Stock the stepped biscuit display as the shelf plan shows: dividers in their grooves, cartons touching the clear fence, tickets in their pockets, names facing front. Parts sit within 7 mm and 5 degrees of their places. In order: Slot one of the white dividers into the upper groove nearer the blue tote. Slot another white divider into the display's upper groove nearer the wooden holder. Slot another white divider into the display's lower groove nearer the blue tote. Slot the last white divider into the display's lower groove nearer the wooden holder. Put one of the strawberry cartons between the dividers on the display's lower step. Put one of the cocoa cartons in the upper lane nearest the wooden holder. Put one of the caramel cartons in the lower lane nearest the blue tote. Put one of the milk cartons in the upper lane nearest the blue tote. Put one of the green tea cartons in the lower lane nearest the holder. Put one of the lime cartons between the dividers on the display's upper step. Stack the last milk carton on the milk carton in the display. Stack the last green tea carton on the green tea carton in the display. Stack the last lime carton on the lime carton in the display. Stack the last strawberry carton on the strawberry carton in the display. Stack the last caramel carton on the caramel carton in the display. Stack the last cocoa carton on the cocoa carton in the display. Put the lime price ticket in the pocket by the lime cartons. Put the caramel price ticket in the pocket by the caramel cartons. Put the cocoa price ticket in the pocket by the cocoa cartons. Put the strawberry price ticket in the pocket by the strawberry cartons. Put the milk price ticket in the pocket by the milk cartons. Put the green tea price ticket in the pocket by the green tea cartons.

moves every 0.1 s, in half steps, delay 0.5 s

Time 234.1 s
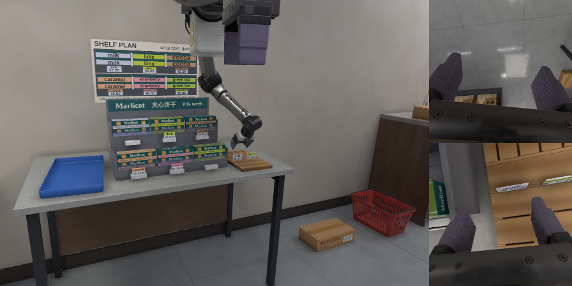C515 R536607635473577558591500542076e494522642 L511502364500600500486500599094e435453393

hold
hold
hold
R500516500501500501500
R500532500
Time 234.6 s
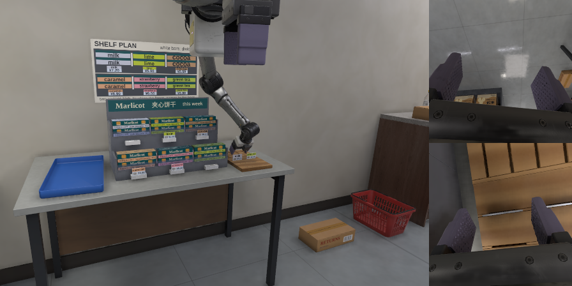C515 R536619645473577558591500542076e496524640 L511502364500600500486500599094e435453393

R501538499
R500532500
R500518500
R500506500
hold
hold
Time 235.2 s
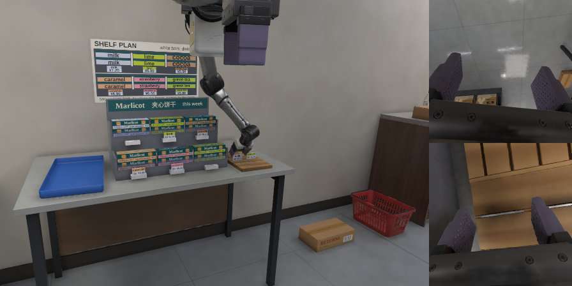C515 R536622645472576558591500542076e498526637 L511503364500600500486500599094e435453393

R499500499501500499479
hold
R500500500500500500500
hold
hold
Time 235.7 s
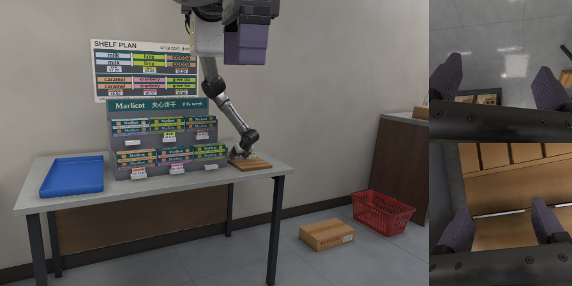C515 R536626645473576559591500542076e499528634 L511502364500600500486500599094e435453393

hold
hold
hold
R500498500500500500495
R500482500
